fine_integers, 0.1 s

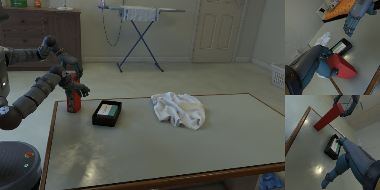R 439 -121 154, 25 -6 -97, 32 95 2, 96, tips 15 -33 110, 21 126 110, 4 127 112, -13 128 108, -30 123 86. L 415 119 204, 12 -6 -99, -87 47 -14, 46, tips 16 -15 124, 21 -76 125, 4 -76 125, -12 -75 122, -28 -76 109. Camera 453 -1188 671, 25 88 -40, 97 -24 7
43894,-12141,15390,4741,28426,-277,9600,1538,-3292,10967,2112,12641,11041,384,12666,11164,-1264,12758,10777,-2982,12261,8645,41540,11910,20376,-15758,26264,-1797,4623,1565,-1459,12441,2089,-7608,12517,407,-7556,12537,-1247,-7530,12192,-2759,-7568,10929

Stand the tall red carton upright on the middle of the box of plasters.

43905,-12136,15386,4738,28425,-291,9600,1517,-3328,10903,2117,12638,11046,390,12670,11157,-1259,12775,10766,-2991,12279,8651,41534,11916,20710,-15753,26258,-1814,3137,1486,-2261,12346,2086,-7229,12461,409,-7379,12488,-1246,-7328,12190,-2744,-7558,10929
